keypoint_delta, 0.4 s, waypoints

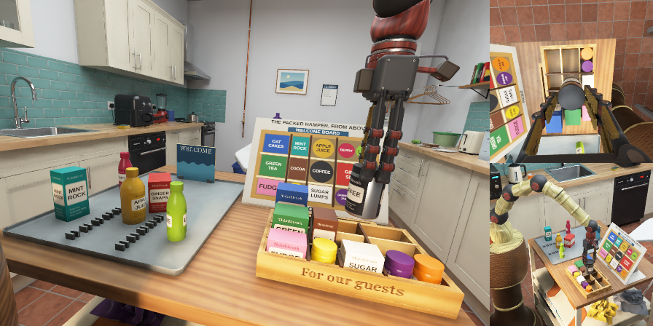R 232 84 410, -1 100 0, -22 0 -97, 56. Base. Camera 288, 1 22 97, 100 -7 0

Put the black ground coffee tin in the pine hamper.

R491540503504500492507500504 B500500500
